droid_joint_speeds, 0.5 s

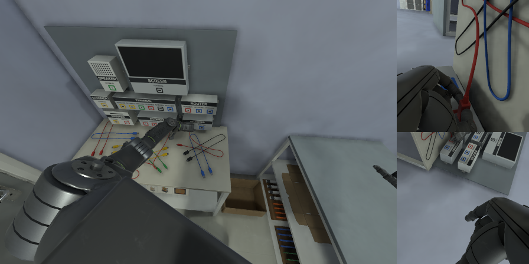R joints 1 42 27 118 84 -67 -102, 500 -361 1254, 90 -8 -42, 9 100 0, 61, tips 13 -11 103, 13 89 104, 5 37 63, -9 34 56, -18 33 50. L joints 30 33 -21 42 97 -37 -131, 615 391 911, 62 25 -75, -38 93 0, 2, tips 16 -29 91, 16 -49 93, 6 -38 53, -8 -36 47, -18 -36 43. Torso joints 931. Base. Head 30 50. Camera 117 37 1597, 56 32 -76, 50 -87 0

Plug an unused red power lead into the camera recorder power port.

[0.00, 0.00, 0.00, 0.00, 0.00, 0.00, 0.00, 0.25, 0.000, 0.000, 0.000, 0.000, 0.000, 0.000, 0.000, 0.000, 0.000, 0.000, 0.000, 0.000, 0.000, 0.000, 0.000, 0.07, -0.03, 0.02, -0.12, 0.02, -0.03, -0.08, 1.00, 0.000, 0.000, 0.000, 0.000, 0.000, 0.000, 0.000, 0.000, 0.000, 0.000, 0.000, 0.000, 0.000, 0.000, 0.000, 0.000, 0.000, 0.000, 0.000, 0.00, 0.00]
